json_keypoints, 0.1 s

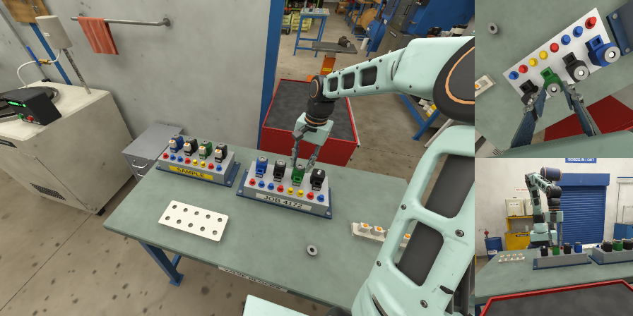R 530 77 145, 0 0 -100, 31 95 0, 41. Base. Head 17 44. Camera -1 158 639, 69 21 -69, 29 -96 0
{"arm": {"points": [530.9, 77.0, 265.5, 521.0, 48.0, 145.5, 539.8, 106.3, 145.5]}, "base": [0.0, 0.0, 0.000], "head": [0.292, 0.763]}

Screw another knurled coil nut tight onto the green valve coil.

{"arm": {"points": [530.0, 76.7, 265.5, 523.8, 55.0, 145.5, 535.0, 98.8, 145.5]}, "base": [-0.1, 0.0, 0.000]}
